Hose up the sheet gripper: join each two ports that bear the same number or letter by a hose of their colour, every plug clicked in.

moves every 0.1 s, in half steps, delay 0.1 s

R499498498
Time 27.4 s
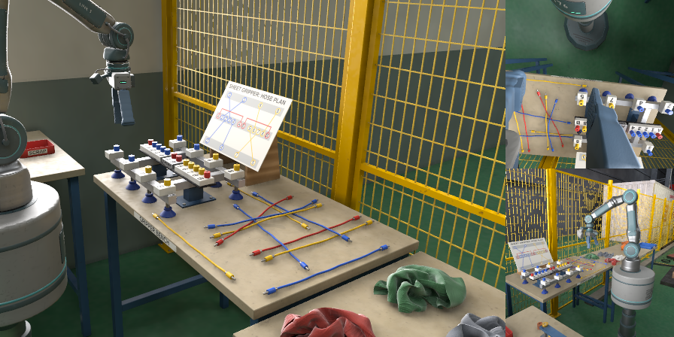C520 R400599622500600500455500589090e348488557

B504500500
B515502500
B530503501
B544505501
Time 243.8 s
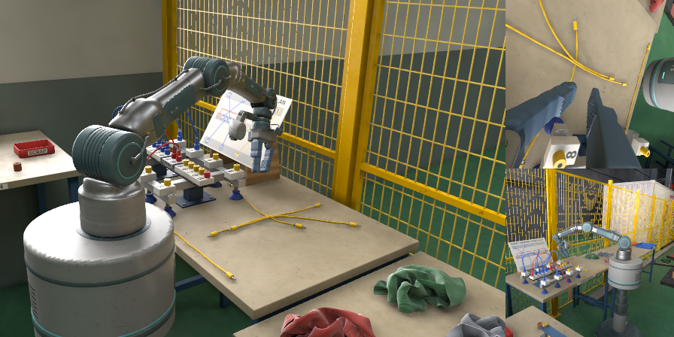C520 R508648652498587451425466443024e465557605

R616542439497514448500
R604538445501508453500
R585528454502506462500
R555516470501502474500
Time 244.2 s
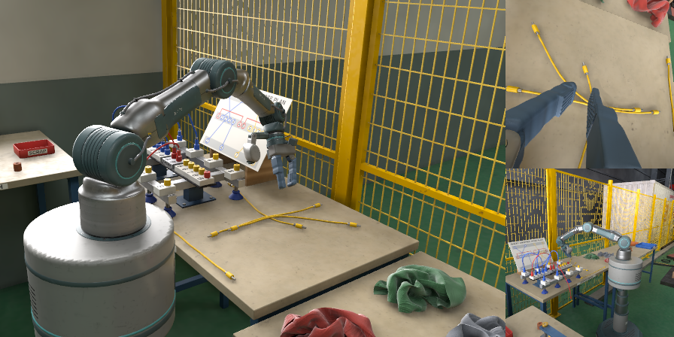C520 R528655642519584449414489451024e471557603

R525508487501500487500
hold
R499498498500498497500
hold
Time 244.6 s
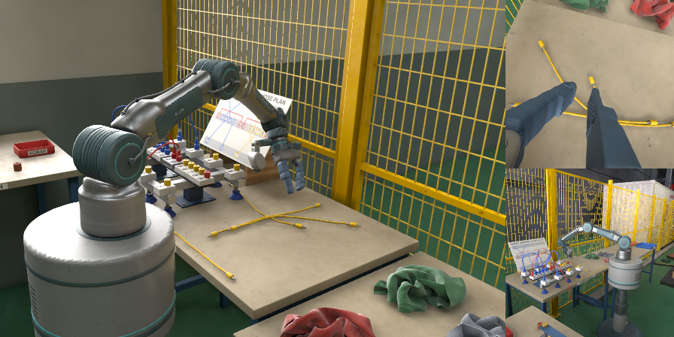C520 R535658639527582449412499452024e472558602

hold
R521500492503486500500
R548500488503470500500
R582500480504450502500
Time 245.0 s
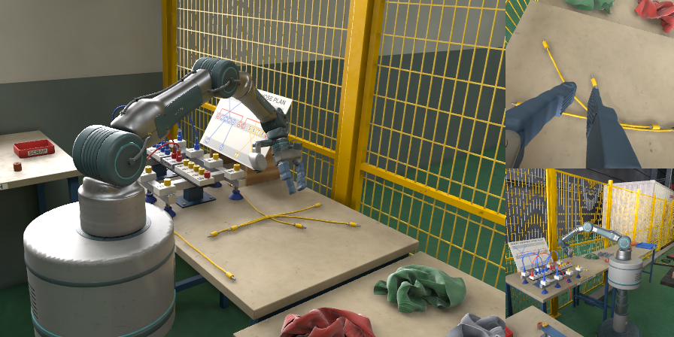C520 R536658639530582450414500449024e472557601

R601500479504434502500
R611498477502426499500
R604496480500424497500
R584496484499434496500
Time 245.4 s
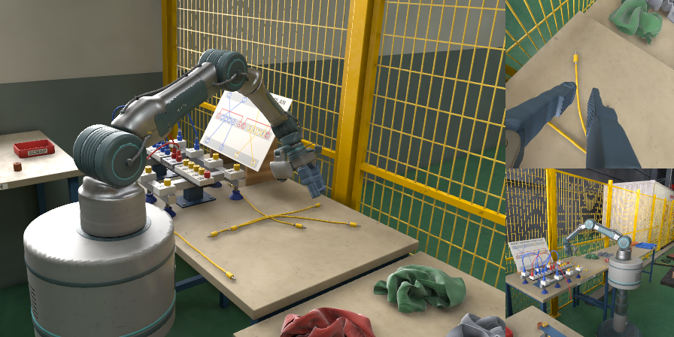C520 R558659635548583471447500415024e477550594

R561494488498450497500
R533496494498472497500
hold
hold
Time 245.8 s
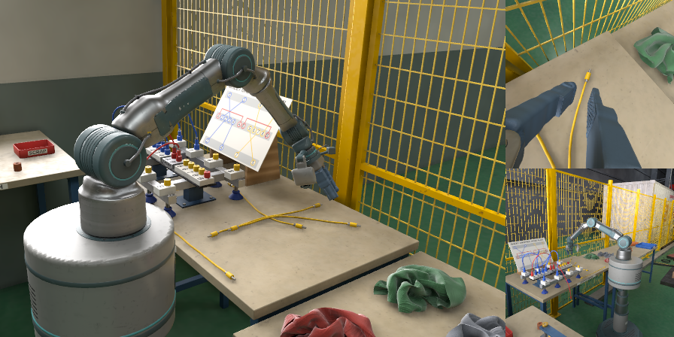C520 R569659633556582485475499403024e482546588

hold
R531516478490504480500
R562536460481506457500
R582554466480504438500
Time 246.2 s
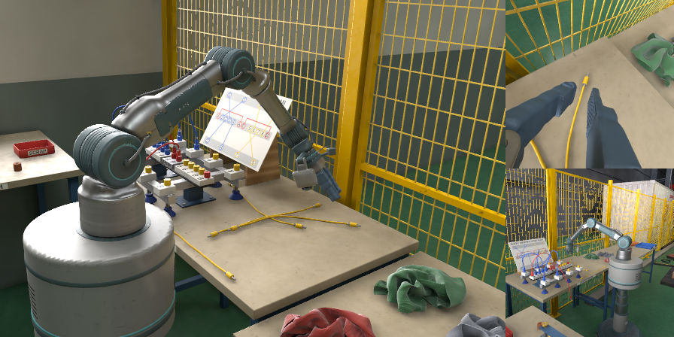C520 R573661631562576481473498404024e482548589

R581548489487498428500
R555552498491496443500
R528556495493498466500
R509546491496500484500
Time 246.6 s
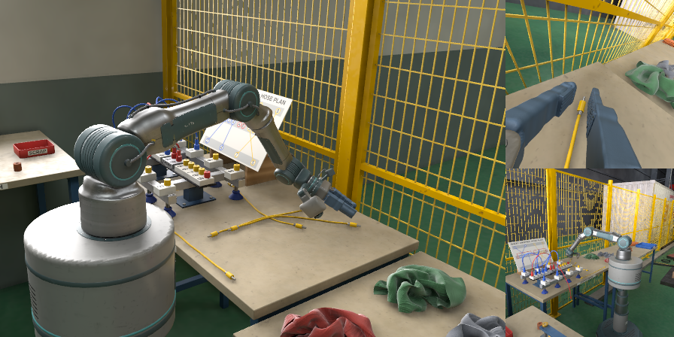C520 R586672629586545476473500404024e486571595

R503532493
R499518496
R499510496
R498506497
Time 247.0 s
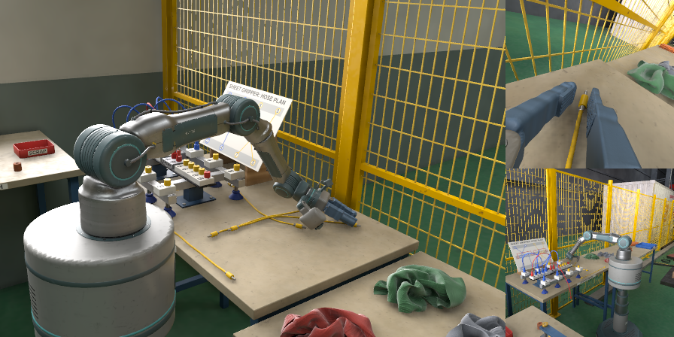C520 R587679628588541475473500404024e487581596

hold
hold
hold
R500498497
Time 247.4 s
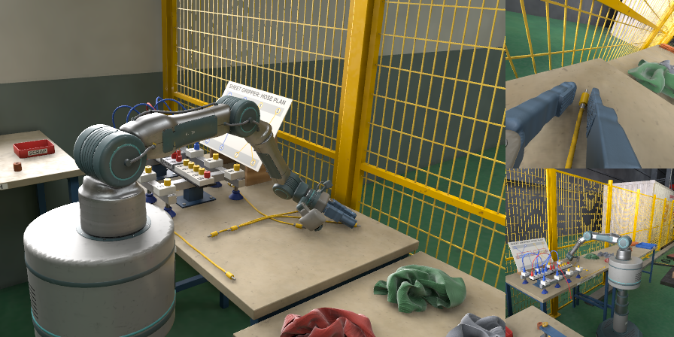C520 R587680628588541475473500404024e487582596

R500502497
hold
hold
R502500496501502502500
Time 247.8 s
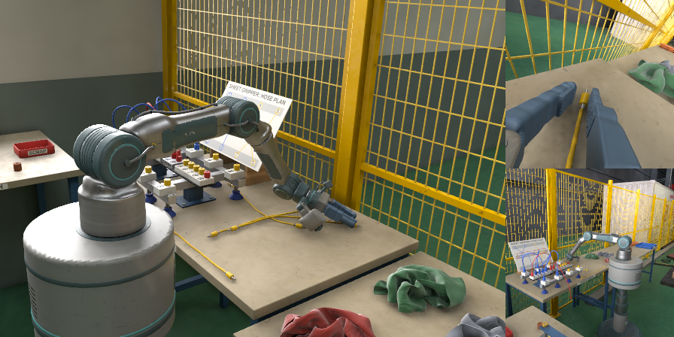C520 R587680628588540475473500404024e487583596

R505498496501506502495
hold
hold
hold
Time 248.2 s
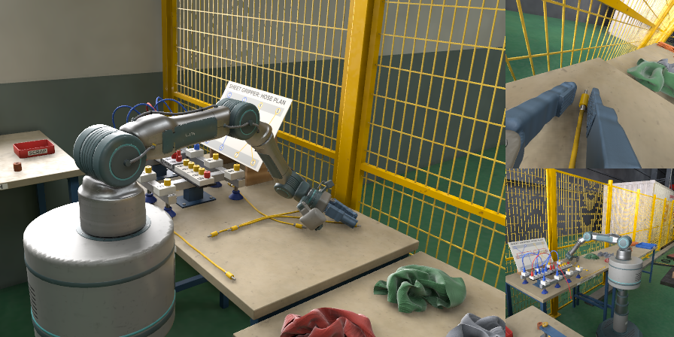C520 R588680628587541473470500405019e487584596

hold
R499498496500500500481
hold
hold
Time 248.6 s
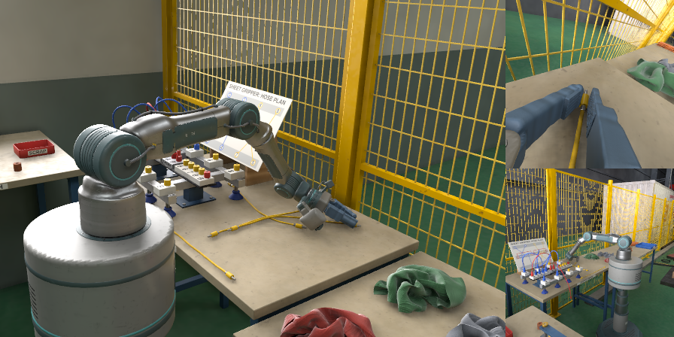C520 R588680628587541473470500405012e487584596

hold
R498496497
R498488497
R496476498
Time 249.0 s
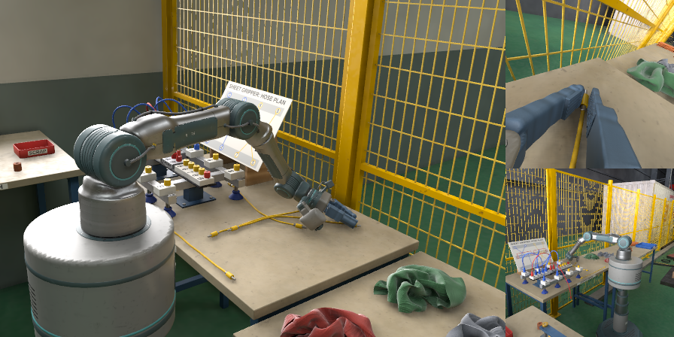C520 R588680628587541473470500405011e487584596

R491458501
R487452502
R490464500
R495484496
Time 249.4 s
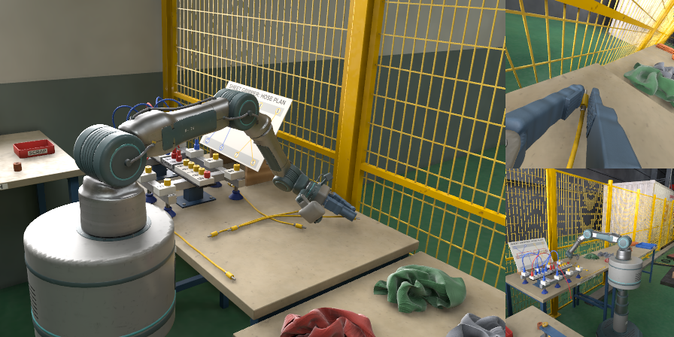C520 R586672628587541473471500404011e486578596

hold
hold
R499496498
R499474498
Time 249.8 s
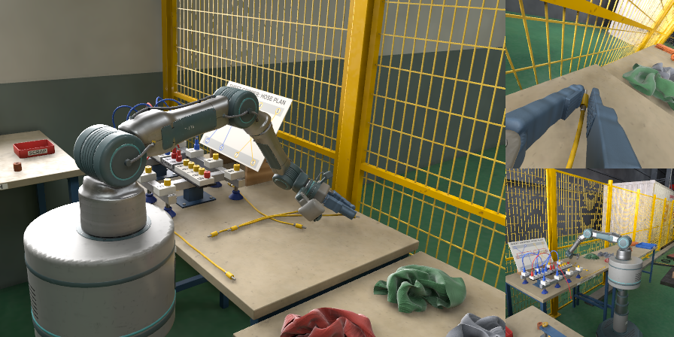C520 R586672628587541473470500405011e486576596

R497438500499500498500
R491398501498502494500
R486372505497502490500
R483360510495504486500
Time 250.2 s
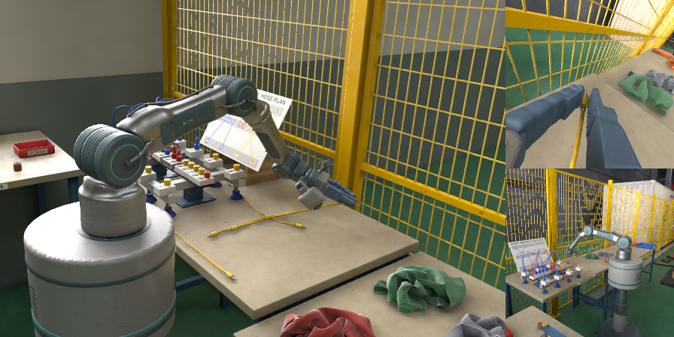C520 R585658629588539472470500405011e485568595

R479358512496504484500
R478360514494504482500
R475360513493502480500
R472358513493502480500
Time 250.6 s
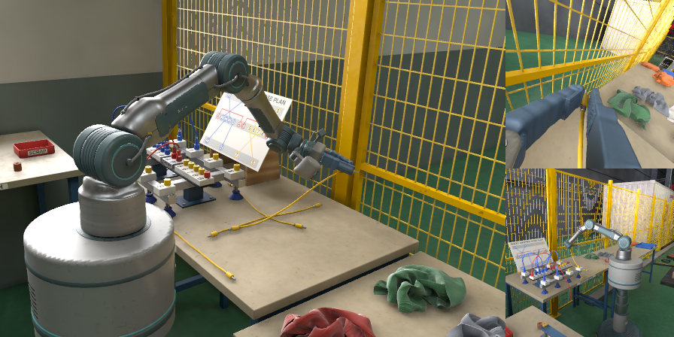C520 R581630632591528470469500405011e478552594

R471360514494500482500
R466360515494500482500
R462362515493502483500
R454366515495502486500
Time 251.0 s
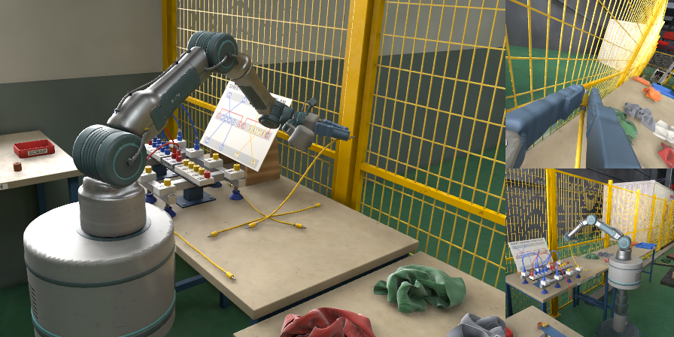C520 R575603635594515470469500405011e470538592

R447370516497500490500
R432384515502500499500
R412404514504502512500
R391428517509502526500
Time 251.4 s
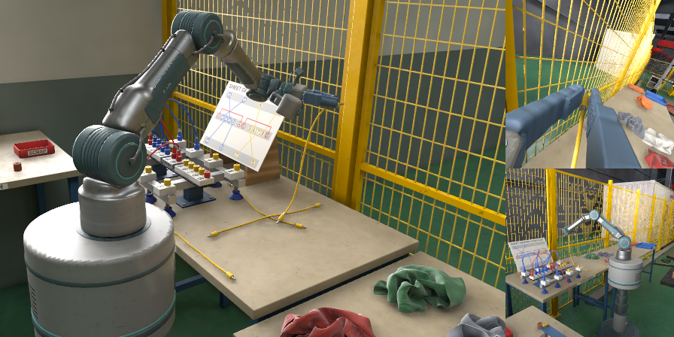C520 R563579639595511469469500405011e461526588

R377454517514502537500
R367472517517500544500
R364486519516498550500
R359492520517496552500
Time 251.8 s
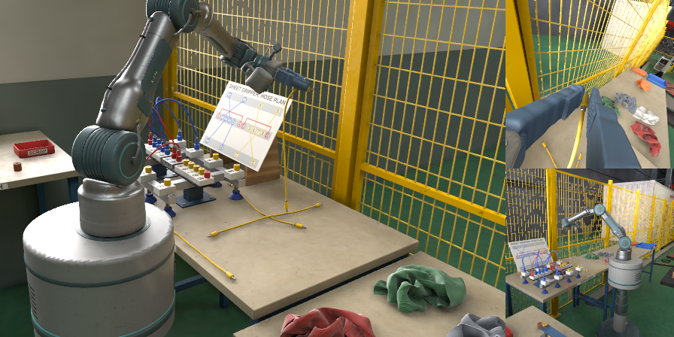C520 R542570642590532470469500405011e447512581

R359496520519494553500
R358496521516492553500
R358494521514488554500
R356494522513486552500
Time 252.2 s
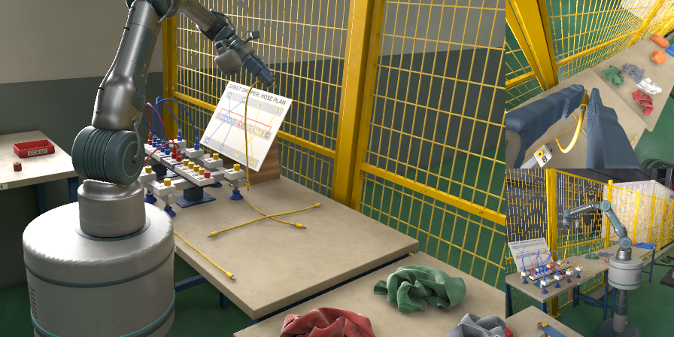C520 R514569646574564479473500404011e436503572

R356492522512484551500
R356492519511480549500
R356490519509476550500
R354486516506474550500
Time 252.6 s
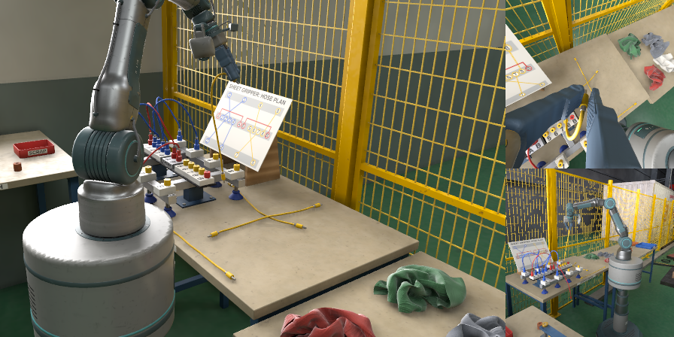C520 R485567651551586491484500401011e429498565

R354484513504472546500
R353484512500468544500
R353482507499464543500
R355480503496460542500
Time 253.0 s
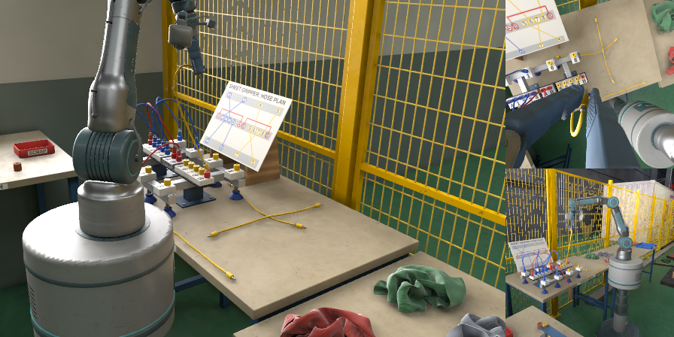C520 R452564654520598501507499400011e425495559

R356480498493458542500
R355480491489456540500
R355480486485454538500
R366480481482456533500
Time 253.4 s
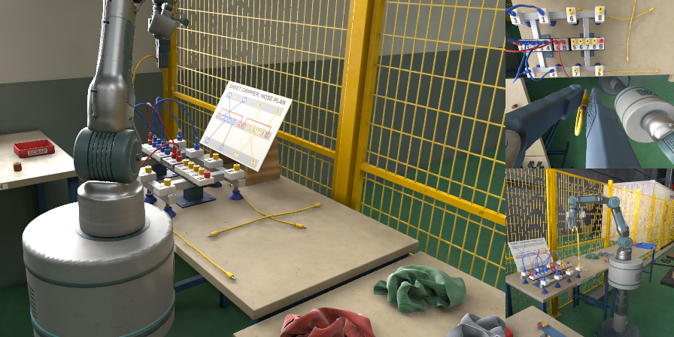C520 R423560653494600497536499407011e421495559

R383482478481460528500
R417486481485470521500
R458492486491484511500
hold
